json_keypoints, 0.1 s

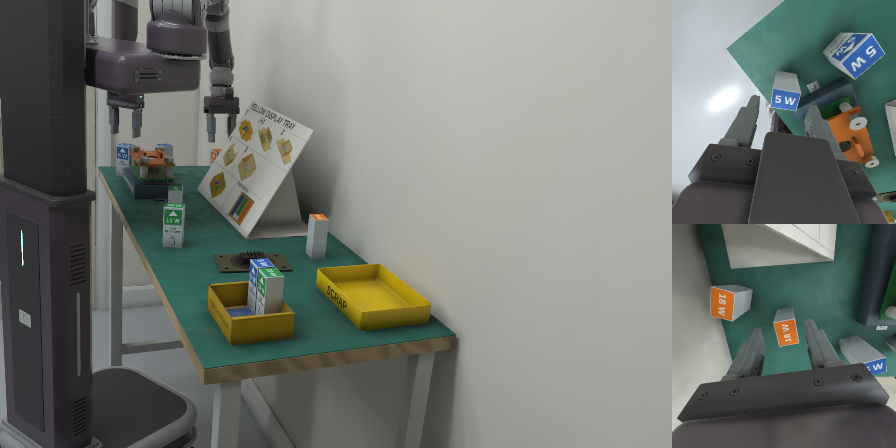R 482 66 934, -5 -12 -99, -93 37 1, 53. L 293 270 932, 1 0 -100, 31 -95 0, 62. Base. Camera -1027 -1369 1367, 79 52 -31, 58 -81 10
{"right": {"points": [488.1, 80.4, 1052.7, 515.6, 52.6, 933.5, 447.7, 79.4, 933.9]}, "left": {"points": [291.9, 269.6, 1051.9, 305.7, 230.8, 932.0, 280.1, 308.8, 931.9]}, "base": [0.0, 0.0, 0.000]}

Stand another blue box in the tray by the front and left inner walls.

{"right": {"points": [489.9, 86.9, 1044.7, 516.2, 59.8, 925.5, 450.8, 84.9, 926.0]}, "left": {"points": [291.5, 268.3, 1045.0, 304.7, 230.8, 925.1, 280.0, 305.9, 925.0]}, "base": [0.0, 0.1, 0.000]}
